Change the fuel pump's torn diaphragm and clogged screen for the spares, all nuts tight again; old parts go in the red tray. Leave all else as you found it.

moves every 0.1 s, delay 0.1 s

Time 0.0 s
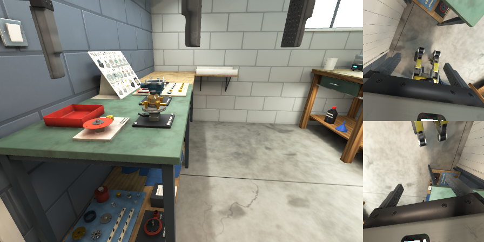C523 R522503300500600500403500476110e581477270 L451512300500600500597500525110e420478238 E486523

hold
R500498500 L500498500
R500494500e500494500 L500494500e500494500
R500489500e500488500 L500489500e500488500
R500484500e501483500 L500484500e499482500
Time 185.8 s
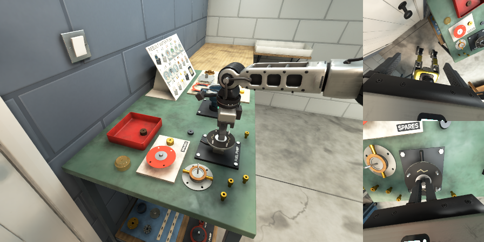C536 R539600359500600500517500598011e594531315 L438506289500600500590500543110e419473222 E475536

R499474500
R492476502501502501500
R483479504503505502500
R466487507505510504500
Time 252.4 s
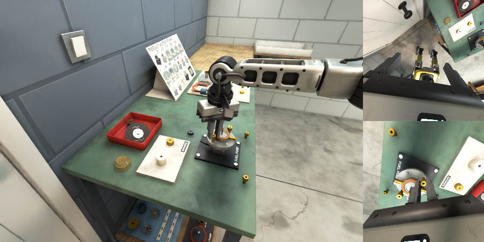C536 R531595353500600500402500483014e592533316 L438507289500600500590500543110e419473222 E475536

R500500500500560500500e498497501
R500500500500560500500
R500500500500560500500
R500500500500560500500
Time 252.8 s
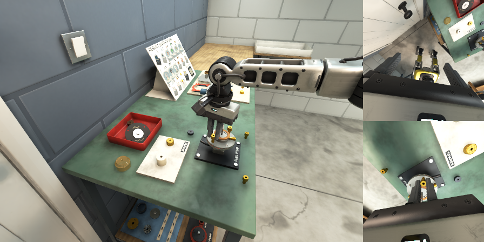C536 R531595353500600500418500557014e592533316 L438507289500600500591500543110e419473222 E475536

R500500500500559500500e501498499
R500500500500559500500
R500500501500560500500
R500500501500560500500
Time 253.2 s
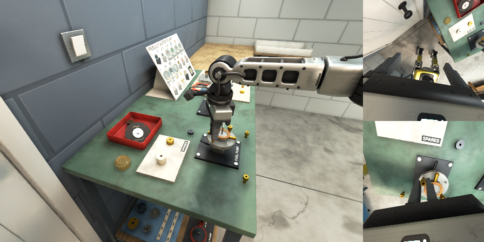C536 R531594353500600500504500600014e592532316 L438506289500600500590500543110e419473223 E475536

R500500501500560500500e500498500
R500500501500560500500
R500500501500560500500
R500500501501559500500
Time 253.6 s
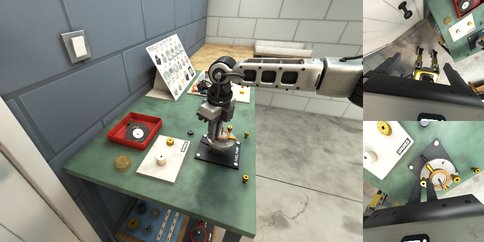C536 R531595353500600500581500559014e592532316 L438506289500600500591500543110e419473223 E475536

R500500501501559500500e501496499
R500500501500560500500
R500500501500560500500
R500500501500560500500
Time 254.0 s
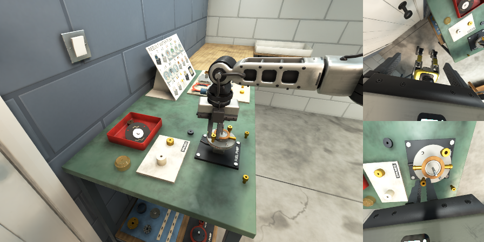C536 R531595353500600500597500475014e592531316 L438506289500600500590500543110e419473223 E475536

R500500501500560500500
R500500501500560500500e501497499
R501500501500560500500
R500500501500559500500
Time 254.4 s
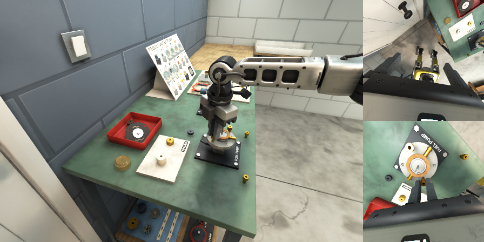C536 R531595353500600500541500409014e592531316 L438506289500600500590500543110e419473223 E475536

R500500501500555500500
R500500501500535500500
R501500500500513500500
hold
